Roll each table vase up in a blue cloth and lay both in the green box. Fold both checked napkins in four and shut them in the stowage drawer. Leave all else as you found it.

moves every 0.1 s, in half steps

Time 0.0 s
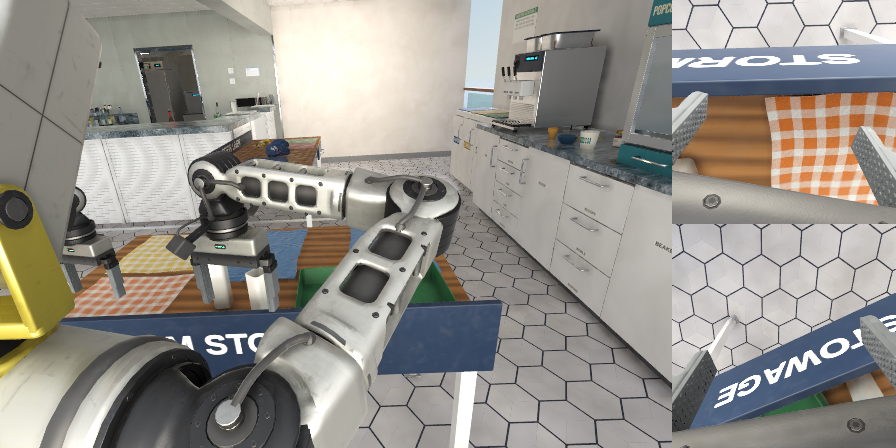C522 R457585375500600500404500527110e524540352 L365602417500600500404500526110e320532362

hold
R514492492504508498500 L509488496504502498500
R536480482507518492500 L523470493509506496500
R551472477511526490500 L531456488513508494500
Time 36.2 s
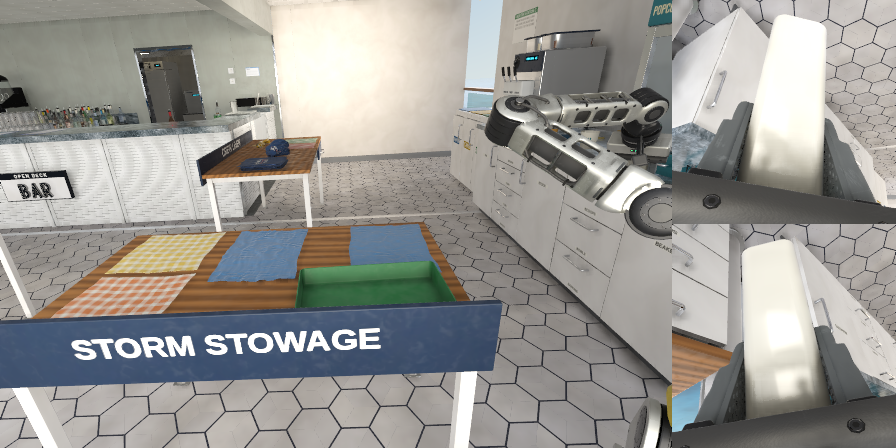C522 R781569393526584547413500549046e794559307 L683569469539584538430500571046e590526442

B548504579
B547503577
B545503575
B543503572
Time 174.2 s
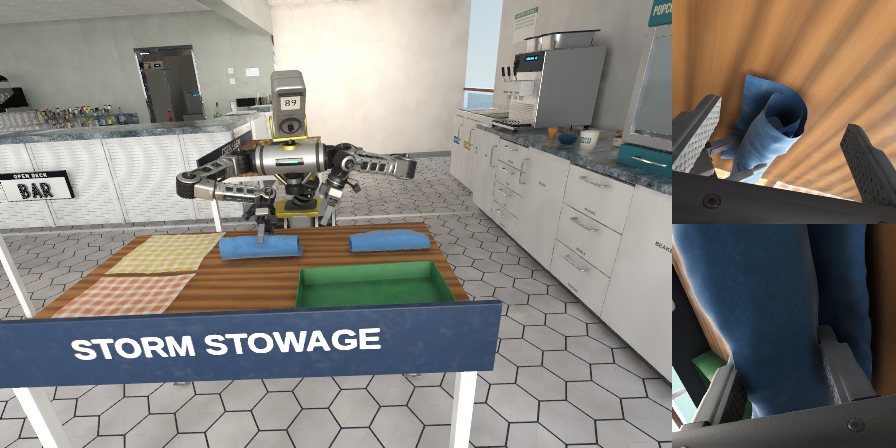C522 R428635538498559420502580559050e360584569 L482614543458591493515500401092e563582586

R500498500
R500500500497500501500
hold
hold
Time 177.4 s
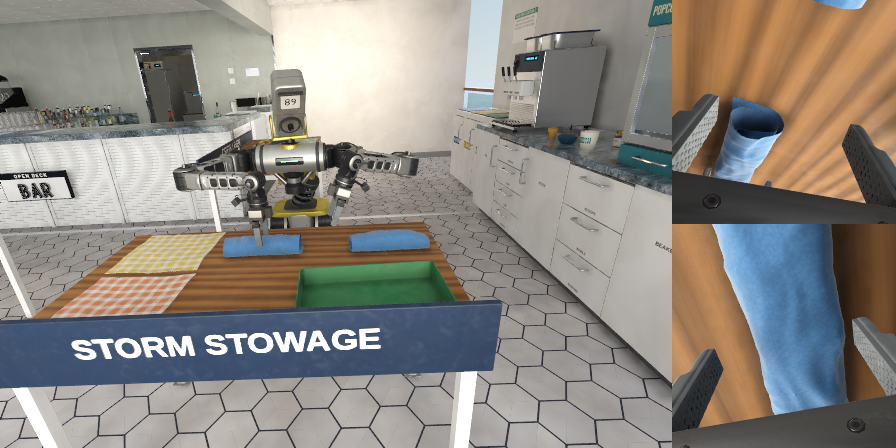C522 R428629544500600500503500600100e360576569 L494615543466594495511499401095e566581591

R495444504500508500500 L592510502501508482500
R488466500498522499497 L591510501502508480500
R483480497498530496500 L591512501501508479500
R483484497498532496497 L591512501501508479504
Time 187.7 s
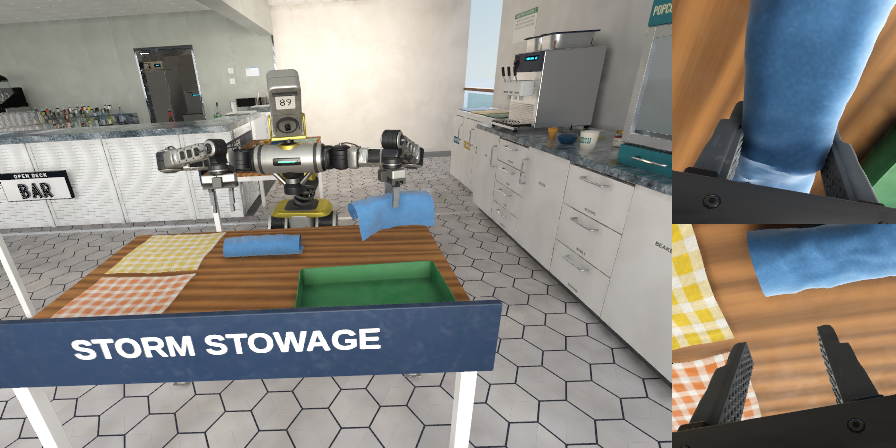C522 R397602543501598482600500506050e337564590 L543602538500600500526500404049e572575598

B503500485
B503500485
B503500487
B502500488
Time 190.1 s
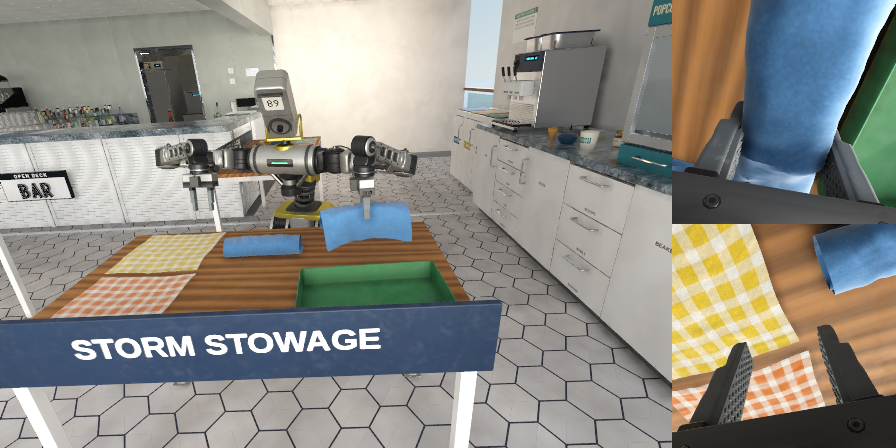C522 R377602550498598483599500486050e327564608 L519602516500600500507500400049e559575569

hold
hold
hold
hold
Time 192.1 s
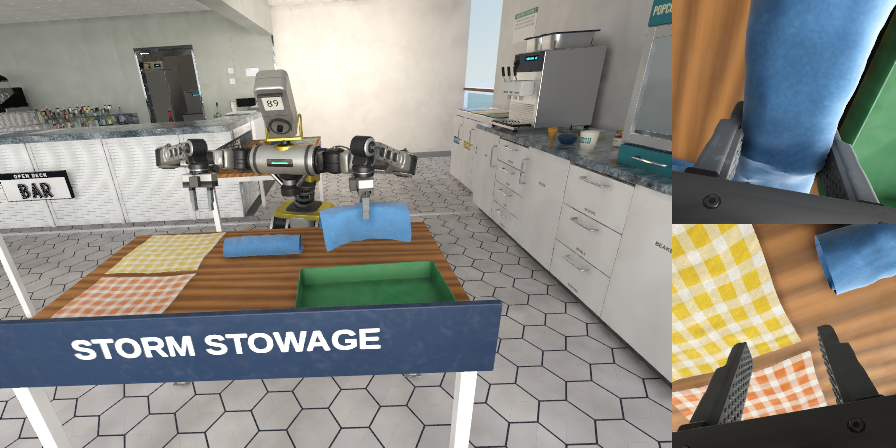C522 R376602550498598483599500485050e327564609 L519602516500600500506500400049e559575569

L499500471496500500500
L495500441493502500500
L494502431491502499500
L494502431489502498500
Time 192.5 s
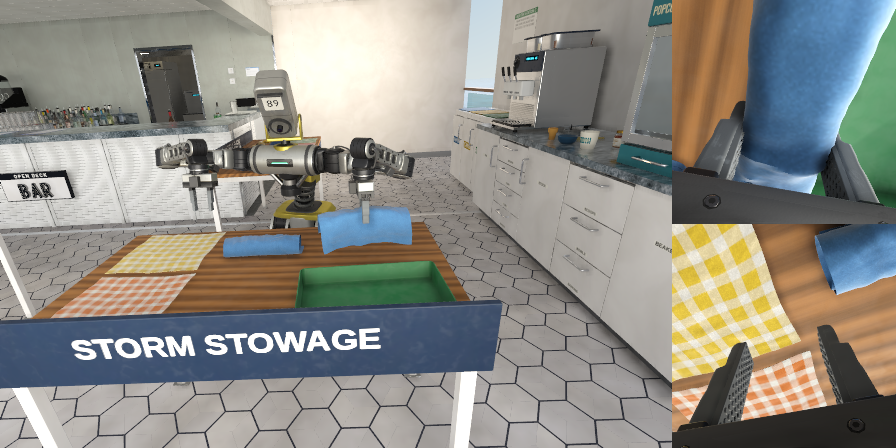C522 R376602550498598483599500485050e327564609 L518603506500600496505496400049e555575563

L494500431489502498500
L494500431488502500500
L496502432488502500500
L496500432491502499500
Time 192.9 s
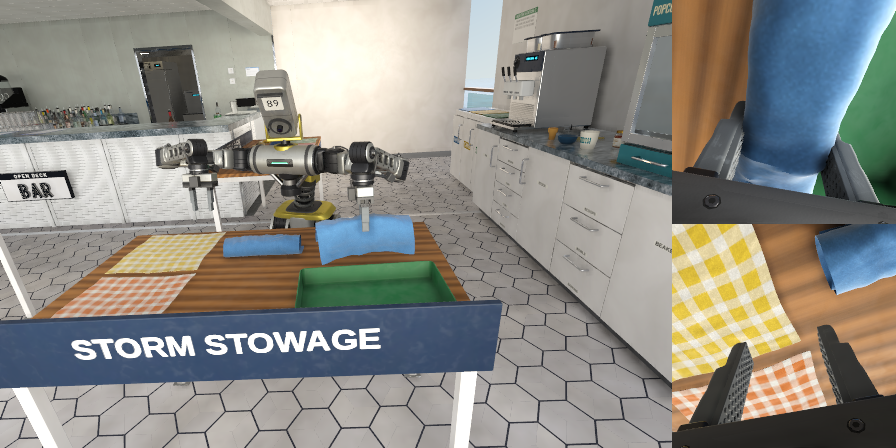C522 R376602550498598482599500485050e327564609 L517603490500599488504488401049e548576556

L494500431491502499500
L494500431489502498500
L496500432489502498500
L496502437489502498500
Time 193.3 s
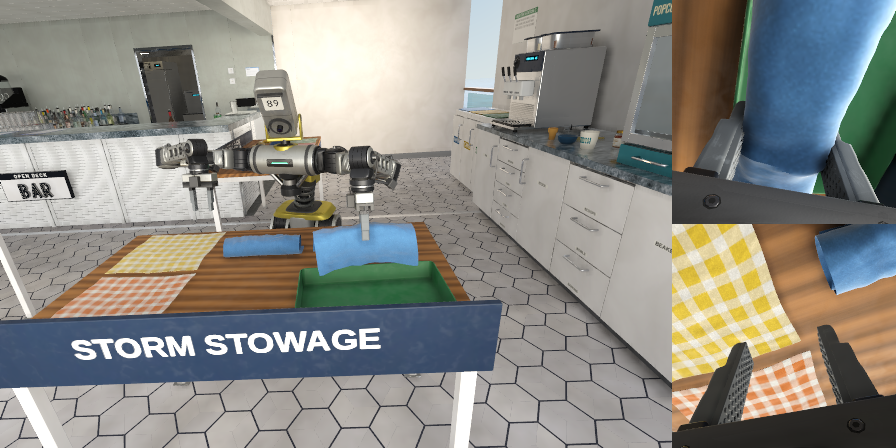C522 R376602550498598482599500485050e327564609 L516604475500598482502482402049e539575548

L497512454491502499500e478496487
L499522474493500500500e494500494
L500526484
L499528486497500501500
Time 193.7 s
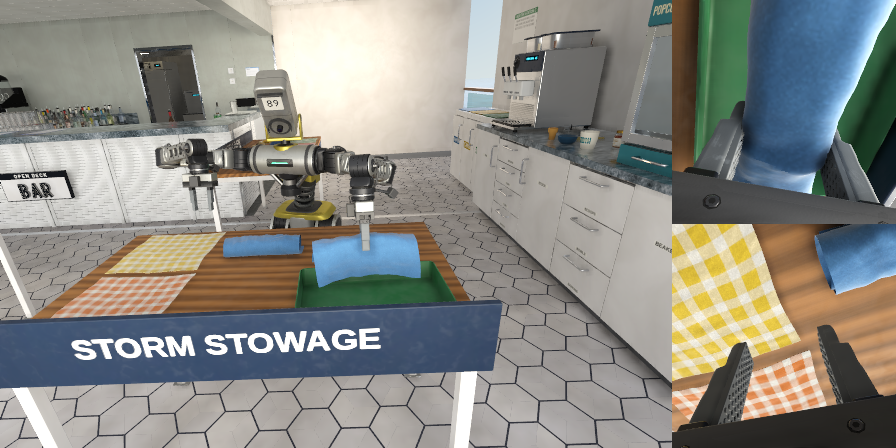C522 R376602550498598482599500485050e327564609 L515607468501597478501478403049e536575546

L499530483496500500500
L500530484496500500500
L499528486
L499530486497500501500
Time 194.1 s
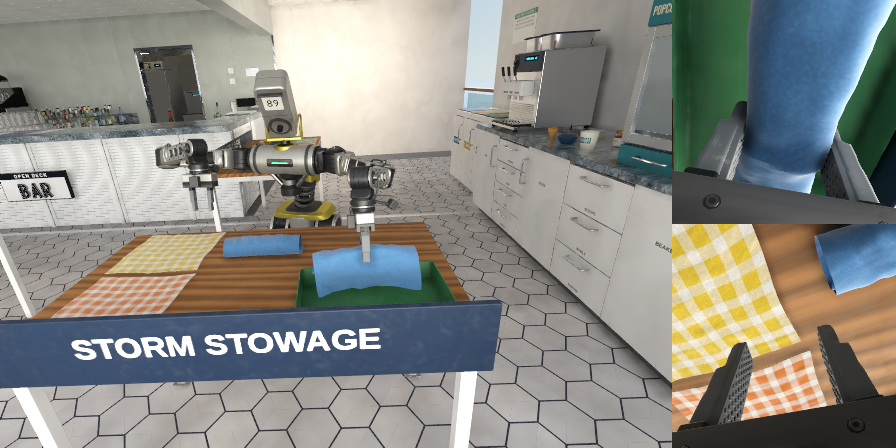C522 R377602550498598483599500485050e327564609 L515615464500597475501475403049e535578545

L499530486496500500500
L500530484496500500500
L499530478496500500500
L498532473496500500500
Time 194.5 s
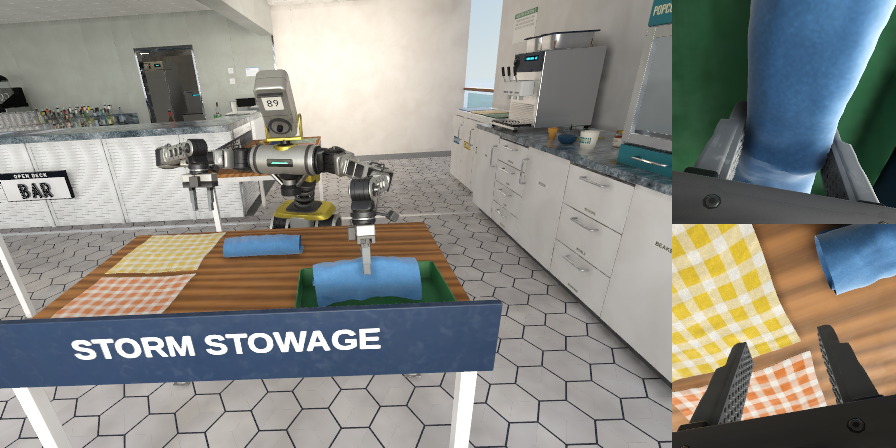C522 R376602550498598483599500485050e327564609 L515621461501596473501473404049e533581544

L500532469495500501500
L500530469493500500500
L500528472493500500500
L500526472491500499500
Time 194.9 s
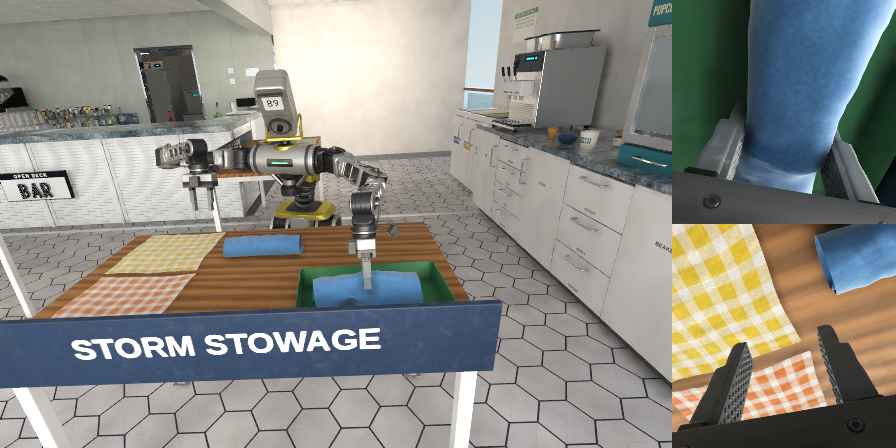C522 R376602550498598483599500485050e327564609 L515630453500595468501468405049e528583542

L499524471491500499500
L499524471491500499500
L500524469491500499500
L501522471491500499500
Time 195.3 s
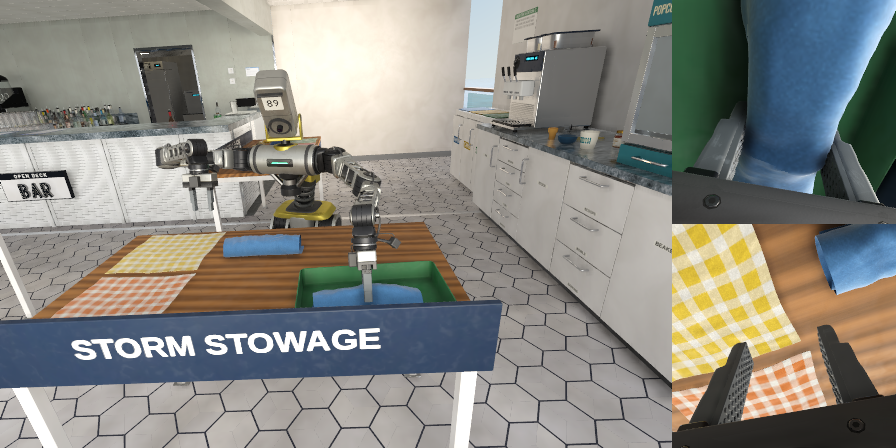C522 R376602550498598483599500485050e327564609 L515636447500593462501462407049e521585540

L500512481493500500500
hold
hold
hold
hold
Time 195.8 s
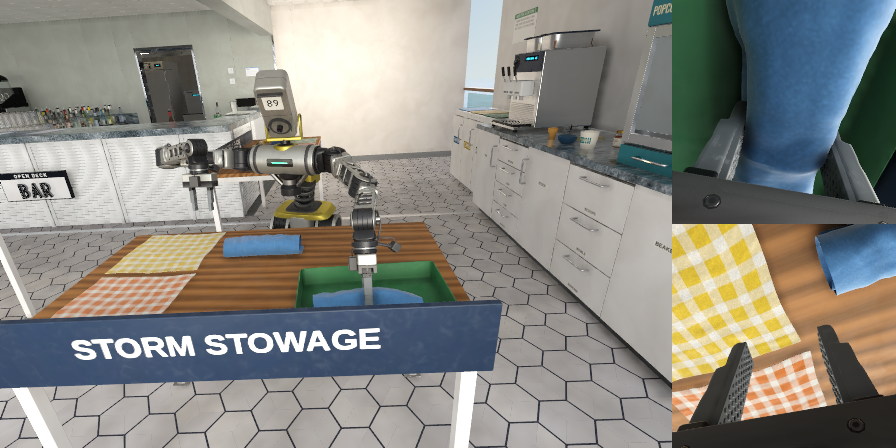C522 R376602550498598482599500485050e327564609 L515636445500591460501460409049e519586539

L501504498500500500513
L499500497500500500529
hold
L500498500
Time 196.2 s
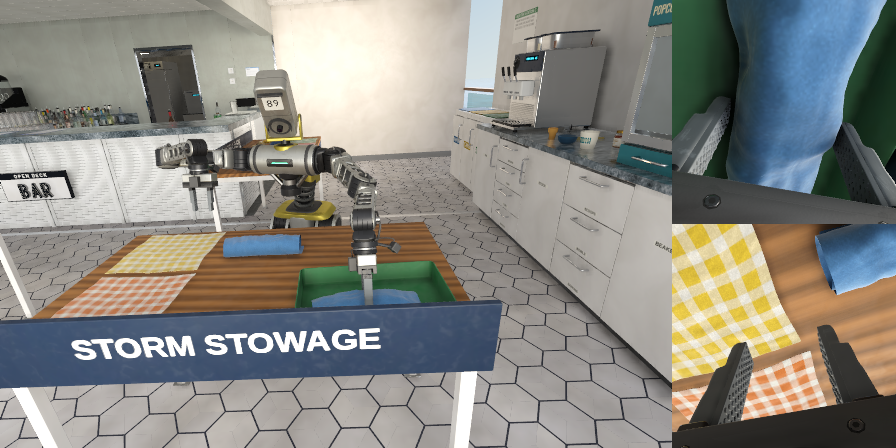C522 R376602550498598483599500485050e327564609 L514637444500592460501460408078e518585539

hold
hold
hold
L501496503500500500504
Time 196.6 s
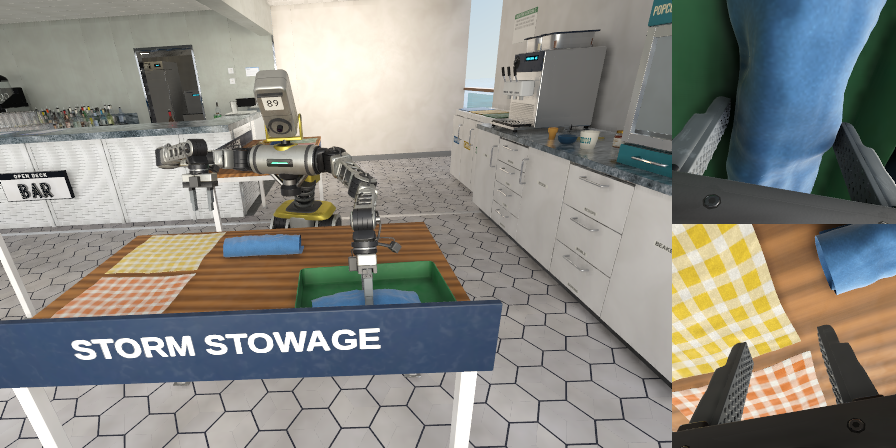C522 R376602550498598483599500485050e327564609 L514636444500591460501460409078e519585539

L499480509
L500464516
L500456519
L499456521500500500503
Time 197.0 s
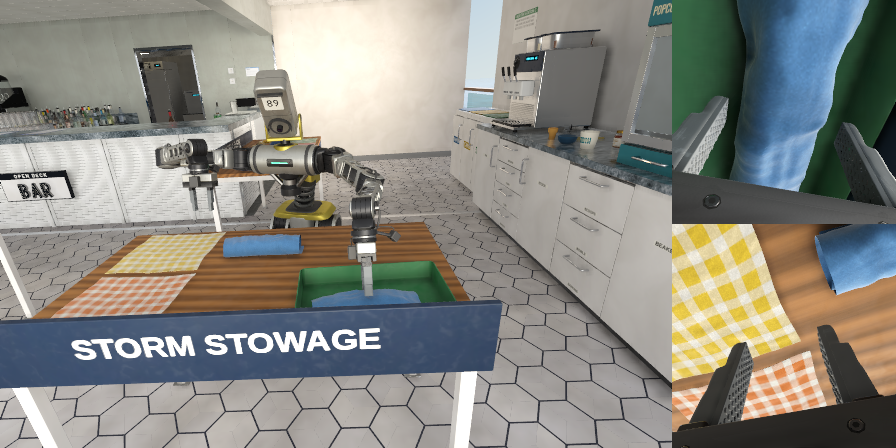C522 R376602550498598483599500485050e327564609 L514629448500591459501459409085e525584541

L499456521
L500458519e526480511
L500474512
hold
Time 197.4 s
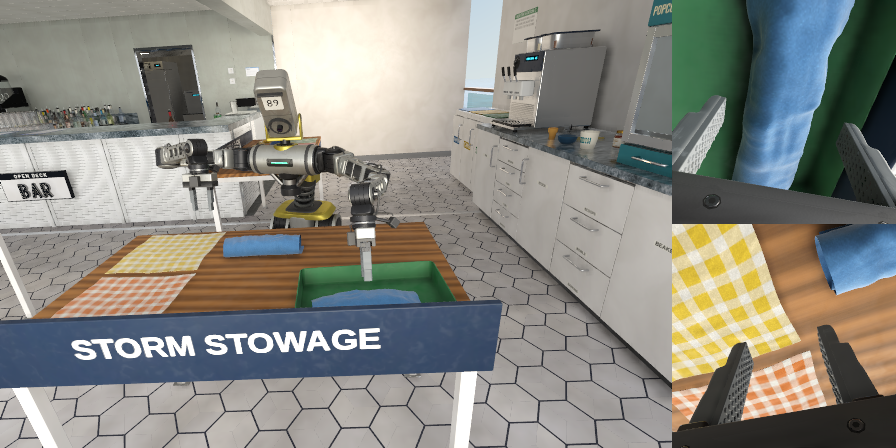C522 R376602550498598482599500485050e327564609 L514621451500591459501459409085e531581543

hold
hold
L485490521512500500505
L470480543523500500509
L463476550526500499500
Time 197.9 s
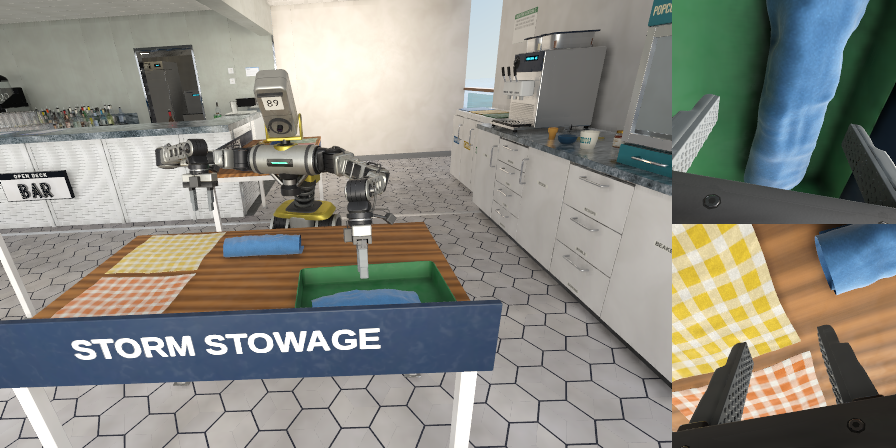C522 R376602550498598483599500485050e327564609 L511619456500595467501467405094e530579542

L463476550528500500505
L465478551528502500500
L465476551528502500505
L465476551528502500500
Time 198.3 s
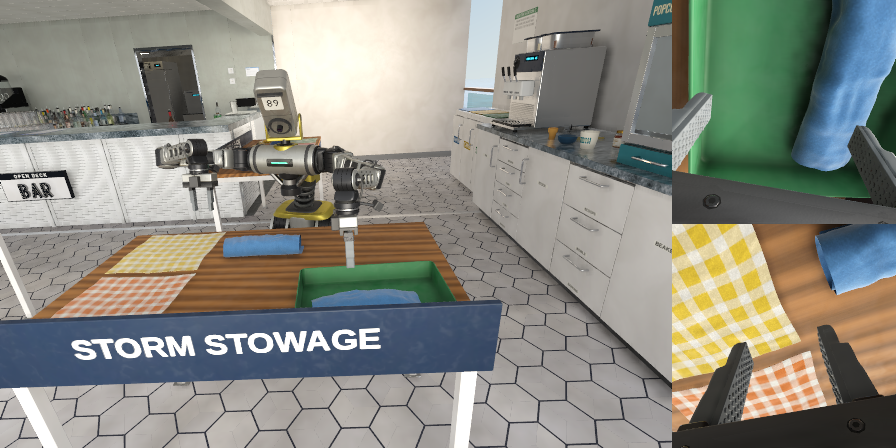C522 R376602550498598483599500485050e327564609 L503614467500599488500488401104e526576541

L462476552525500501500
L449488558516500500500
L437498562
L431504564e521510508
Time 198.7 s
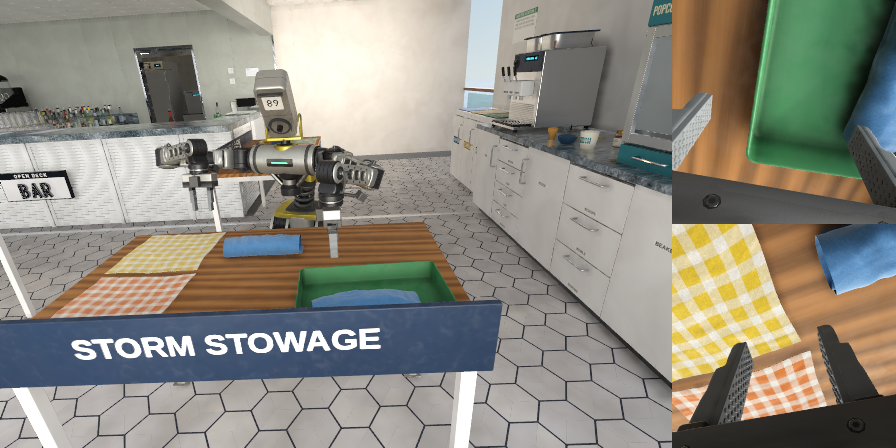C522 R376602550498598483599500485050e327564609 L492611480500600499500499400104e526577541

L430504566e515506507
L430504566e510498503
L430504566e503498502
L429504565502502501500e497492498
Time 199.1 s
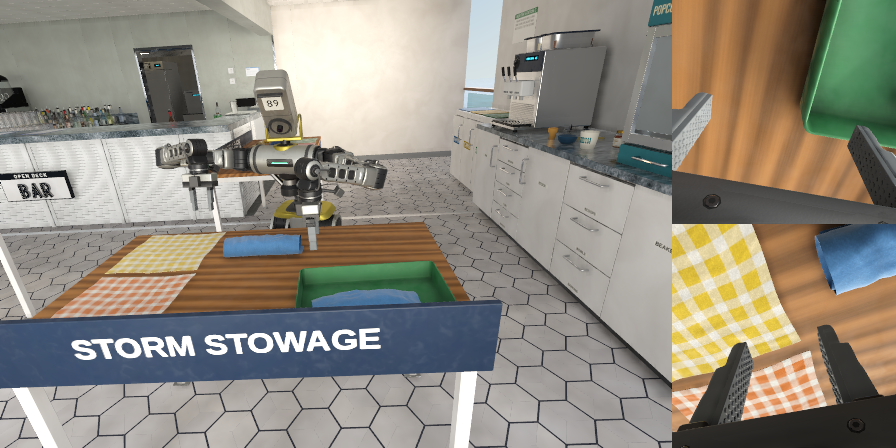C522 R376602550498598482599500485050e327564609 L477612495501600499500499400104e528577542

Re500500500 L428504566e490488497
L429502565e484494492
L430504566e476500490
L430502566
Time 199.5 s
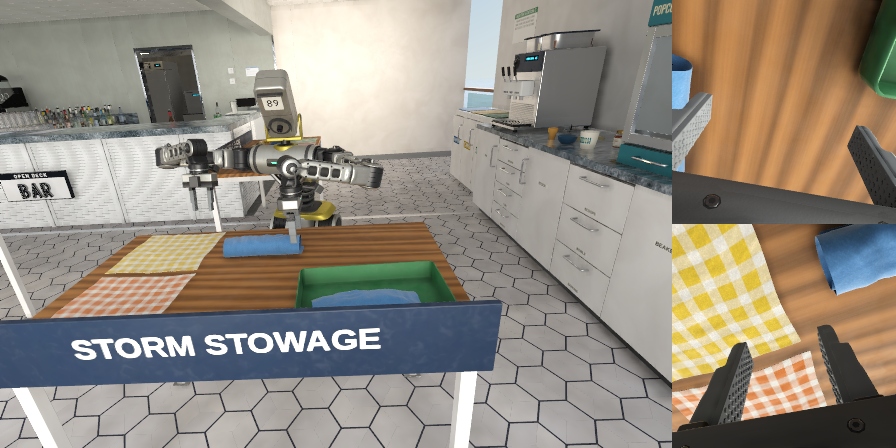C522 R376602550498598483599500485050e327564609 L462613509501600500499500400104e524575540

Re499500502 L430502566e468490488
L430502566e465482488
L430502566e454488487
L430504563e452492487
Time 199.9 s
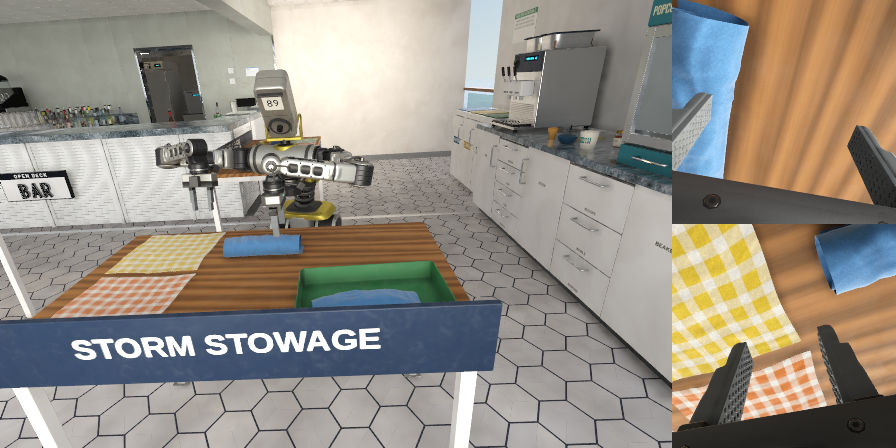C522 R376602550498598482599500485050e327564609 L446613524501600500499500400104e515573537

L431508564502502501500e444500488
L441520563e450506491
L450536561e457514493
L455544559
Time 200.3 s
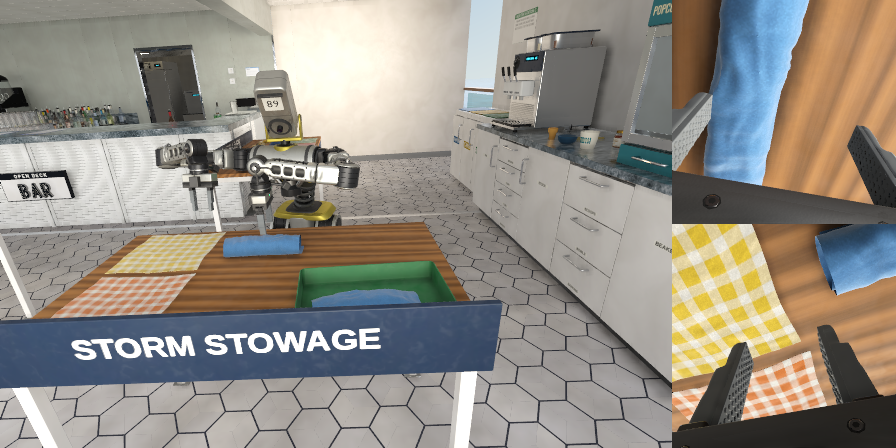C522 R376602550498598483599500485050e327564609 L433618538500600500498500400104e504574535

L459544557500502500500
L475546534
L491548511
L500550500
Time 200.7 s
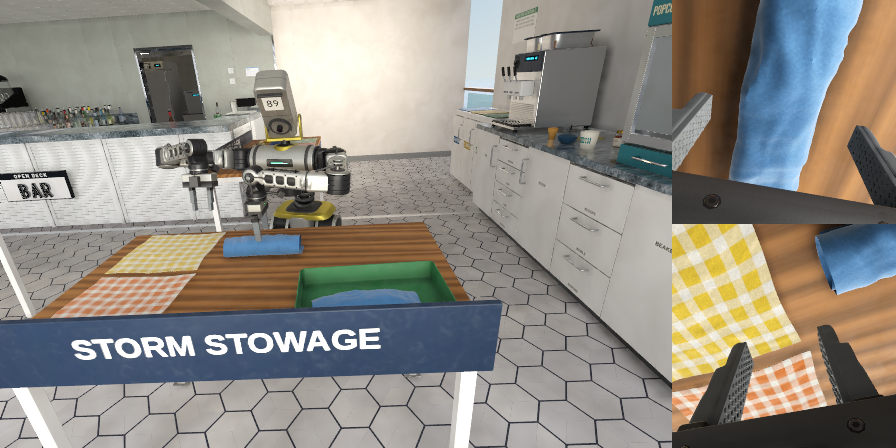C522 R376602550498598482599500485050e327564609 L427627546501600500497500400104e498579535

L501548498
L501548498
L500544500
L500528500
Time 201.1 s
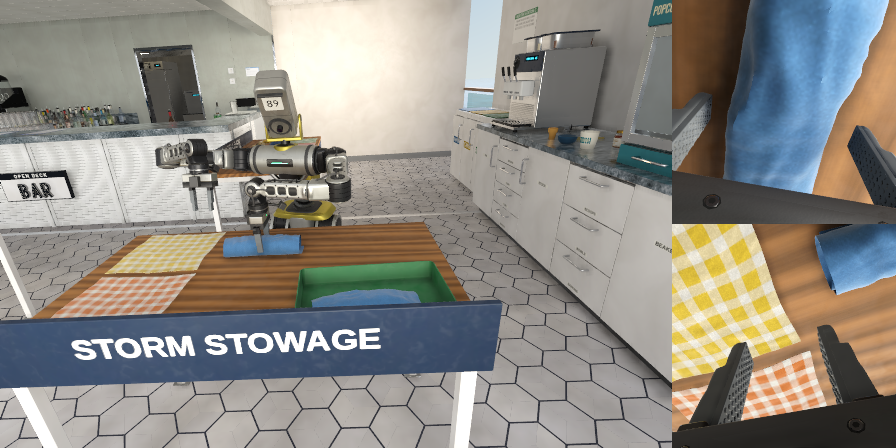C522 R376602550498598483599500485050e327564609 L427638546501600500497500400104e498585535

hold
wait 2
L500498500500500500496
hold
hold
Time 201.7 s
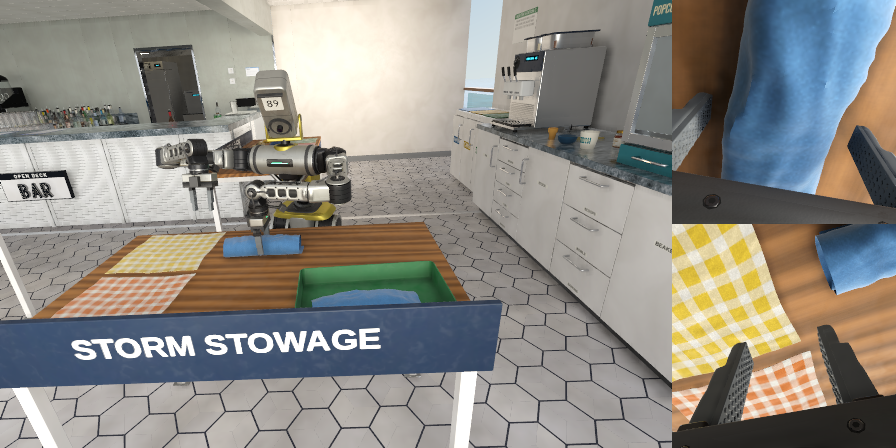C522 R376602550498598483599500485050e327564609 L427640546500600500497500400104e499585535

hold
hold
L500500500500500500496
hold
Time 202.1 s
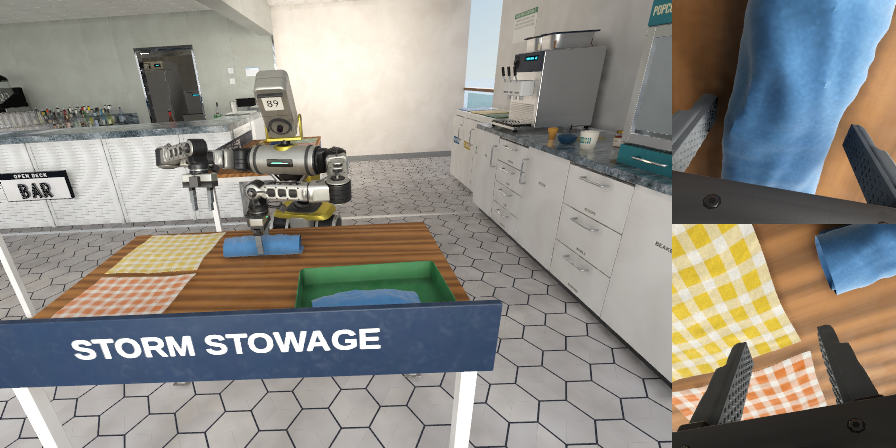C522 R376602550498598483599500485050e327564609 L427639546500600500497500400096e499585535

L500500500500500500496
hold
L500500500500500500496
hold
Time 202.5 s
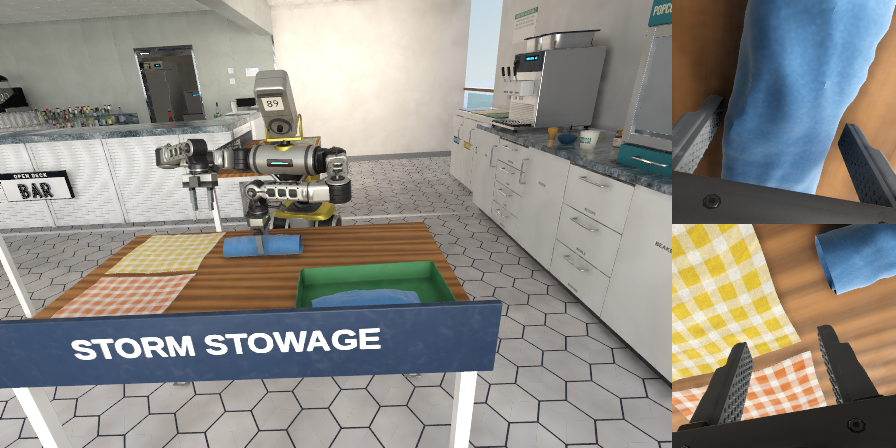C522 R376602550498598483599500485050e327564609 L427639546500600500497500400088e499585535

L500500500500500500496
hold
L500500500500500500496
hold
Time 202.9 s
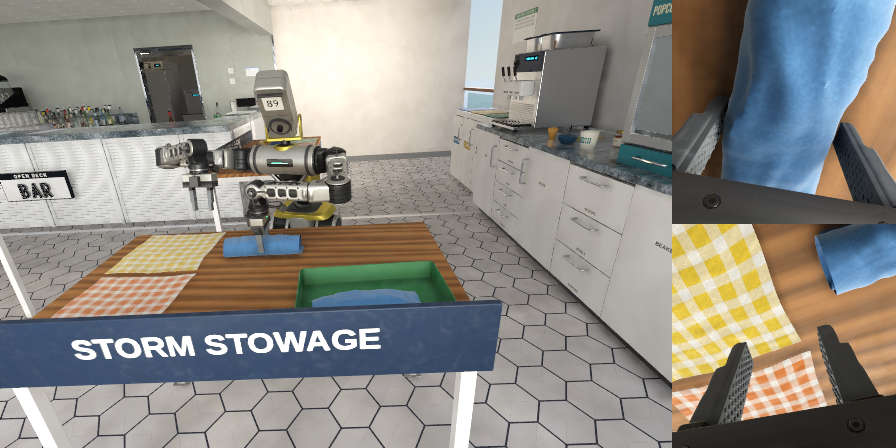C522 R376602550498598483599500485050e327564609 L427639546500600500497500400080e499585535

L500500500500500500496
hold
L500500500500500500496
hold
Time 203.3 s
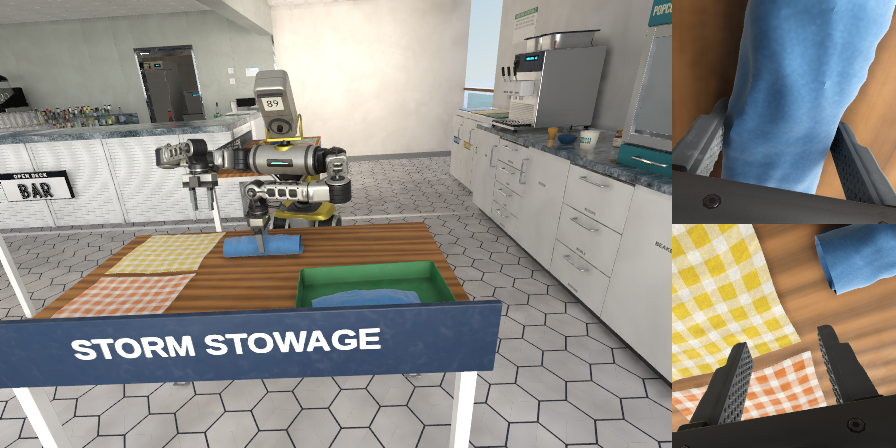C522 R376602550498598483599500485050e327564609 L427639546500600500497500400072e499585535

L500500500500500500496
hold
L500500500500500500496
hold
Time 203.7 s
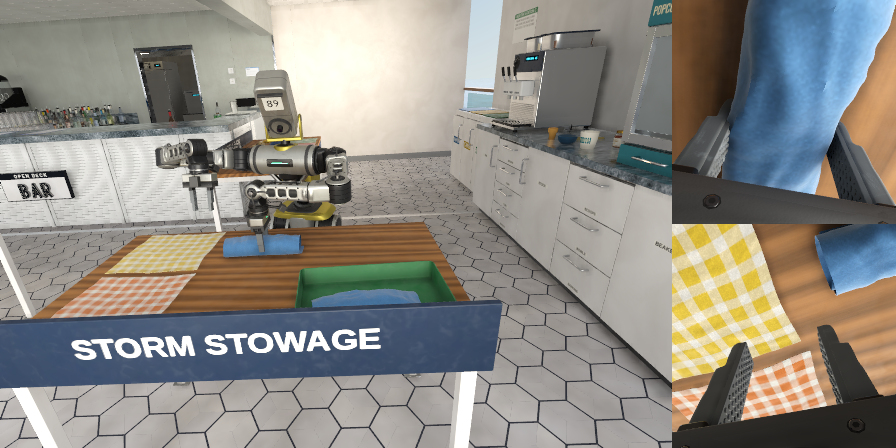C522 R376602550498598483599500485050e327564609 L427639546500600500497500400064e499585535

L500500500500500500496
hold
L500500500500500500496
hold
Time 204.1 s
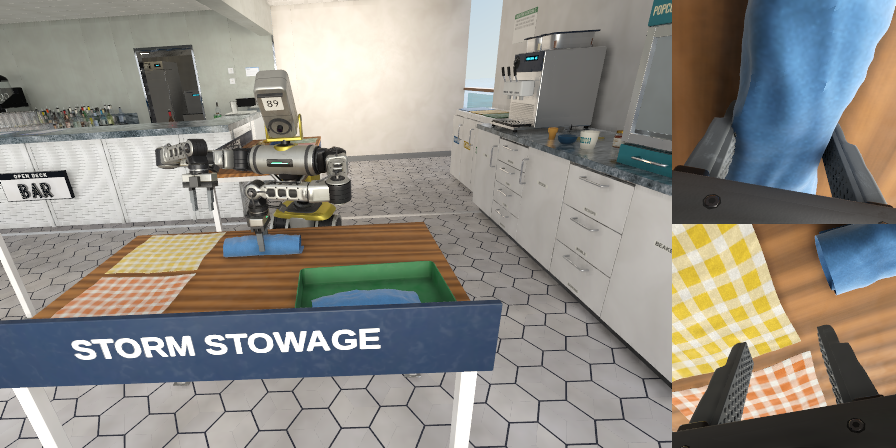C522 R376602550498598483599500485050e327564609 L427639546500600500497500400056e499585535

L500500500500500500496
hold
L500500500500500500496
hold
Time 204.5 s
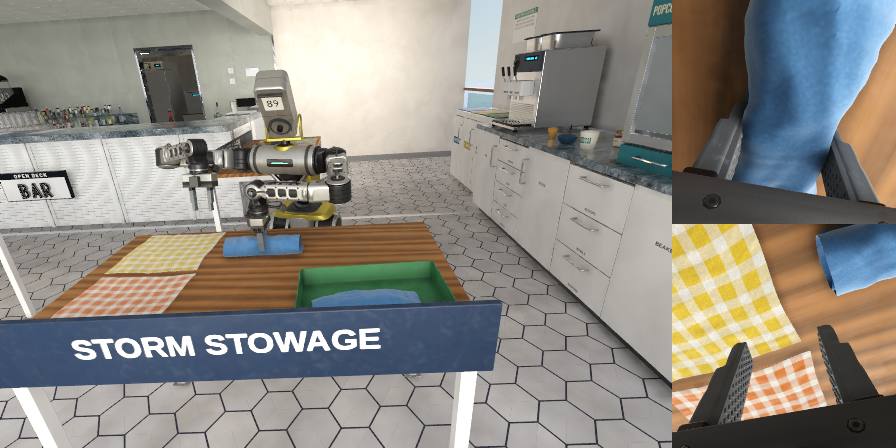C522 R376602550498598483599500485050e327564609 L427639546500600500497500400049e499585535

L500500500500500500496
hold
L500500500500500500496
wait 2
L500482500
L502462501
L501452503
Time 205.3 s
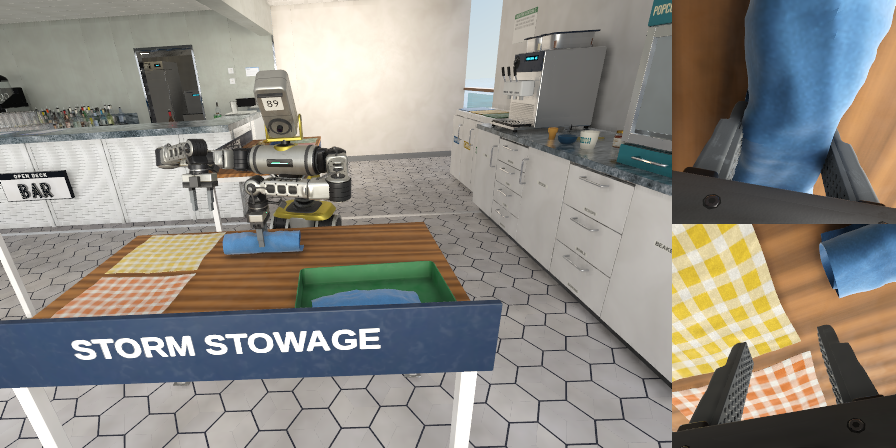C522 R376602550498598483599500485050e327564609 L428634546500600500497500400049e499584535

L501452503
L499452502
L502454501
L516450493
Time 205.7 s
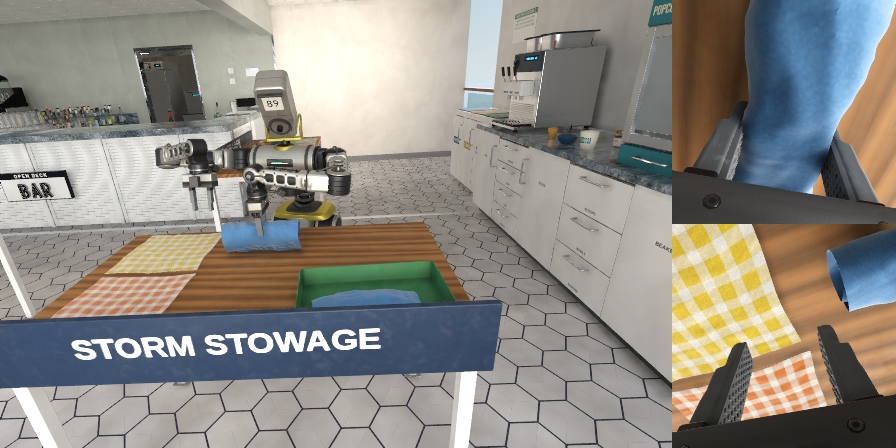C522 R376602550498598483599500485050e327564609 L428624546500600500497500400049e498579535

L531444484e531466502
L537442480
L537444480500498500500
L537444480e535466507
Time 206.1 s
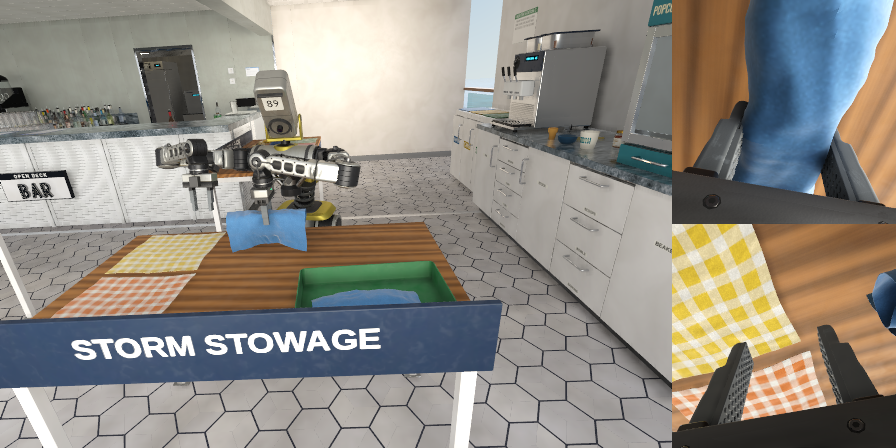C522 R376602550498598483599500485050e327564609 L436612542500600500498500400049e506572535

L541446478e540458510
L555466467e556468515
L570488458
L576498455500498500500
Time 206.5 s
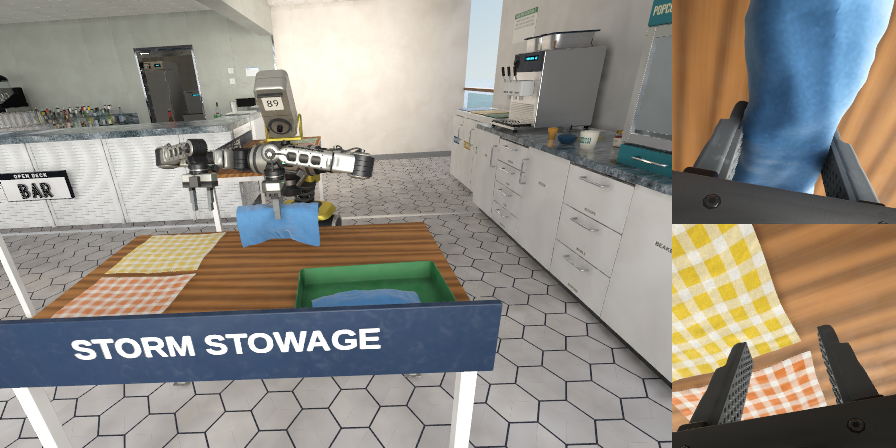C522 R376602550498598483599500485050e327564609 L449606534500600500498500400049e518567538

L576496455
L576496455
L574498454
L574498454
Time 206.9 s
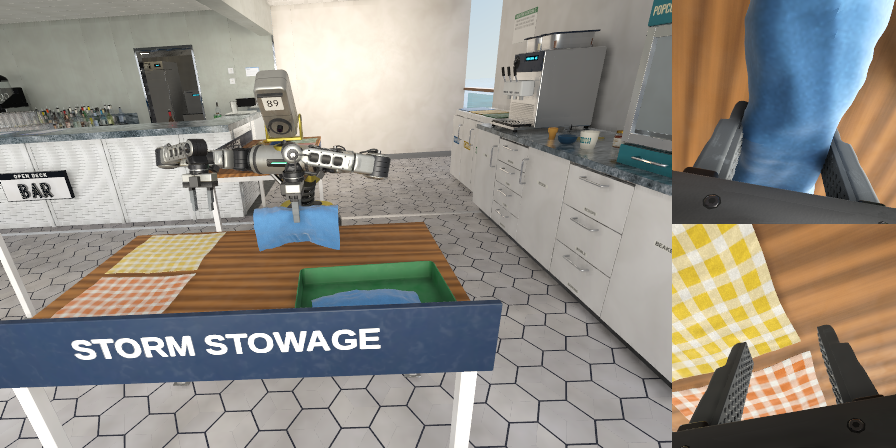C522 R376602550498598483599500485050e327564609 L466605524499600500499500400049e531569544

L576496455498498499500
L576496455
L576496455
L574496454e529498522
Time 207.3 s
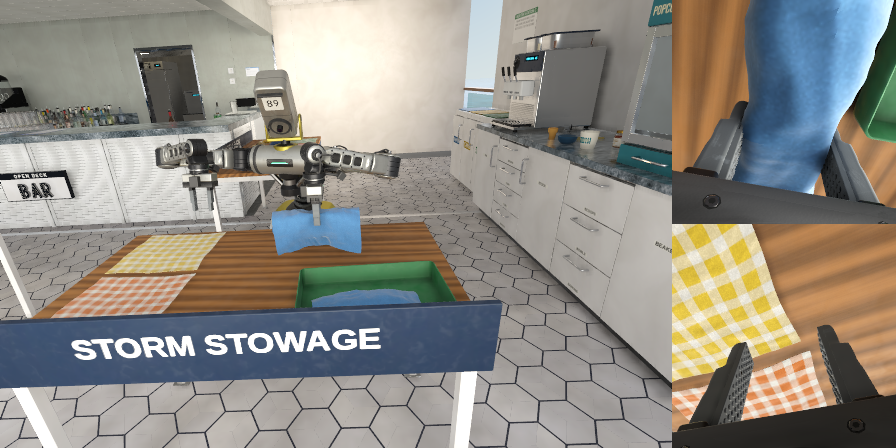C522 R376602550498598483599500485050e327564609 L483605513500600500500500400049e541571549

L573498455501498498500e525498520
L575496456e520502517
L576496455e517500515
L574496454e513498513
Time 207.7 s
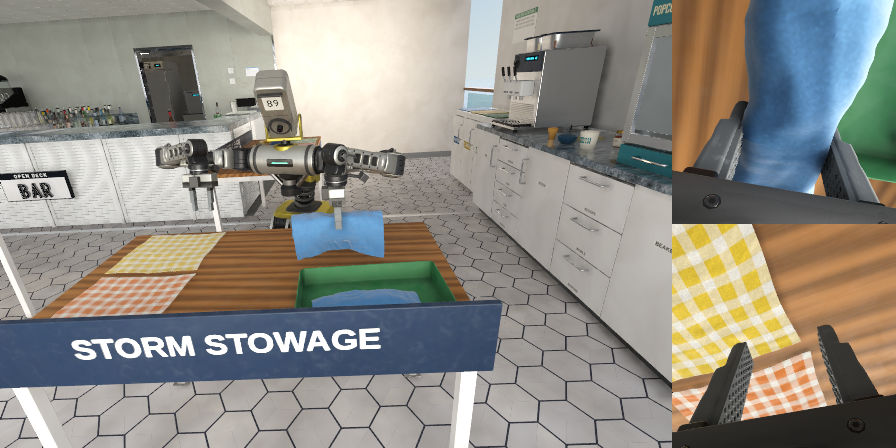C522 R376602550498598483599500485050e327564609 L500604503500600501500501400049e546571553

L574496454
L576496455498498499500
L571500456
L541514462
